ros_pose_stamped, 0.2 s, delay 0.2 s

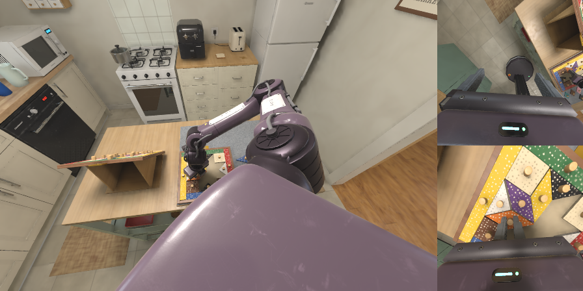R 370 -284 45, 16 -3 -99, -22 -98 0, 13. L 510 222 452, 0 0 -100, 0 -100 0, 110. Base. Head -57 52. Camera 96 -64 719, 33 -51 -79, -84 -54 0
right_pose: {position: {x: 0.3698, y: -0.2843, z: 0.0451}, orientation: {x: 0.990, y: -0.110, z: 0.084, w: 0.008}}
right_gripper: {position: 0.0126}
left_pose: {position: {x: 0.5102, y: 0.2224, z: 0.4518}, orientation: {x: -1.000, y: 0.000, z: 0.001, w: 0.000}}
left_gripper: {position: 0.1100}
base: {forward: 0.0000, left: 0.0000, turn_left: 0.000}
head: {pan: -0.995, tilt: 0.913}

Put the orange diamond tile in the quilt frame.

right_pose: {position: {x: 0.3723, y: -0.2835, z: 0.0419}, orientation: {x: 0.990, y: -0.109, z: 0.085, w: 0.011}}
right_gripper: {position: 0.0316}
left_pose: {position: {x: 0.5103, y: 0.2225, z: 0.4517}, orientation: {x: -1.000, y: 0.000, z: 0.001, w: 0.000}}
base: {forward: -0.0001, left: -0.0002, turn_left: 0.000}
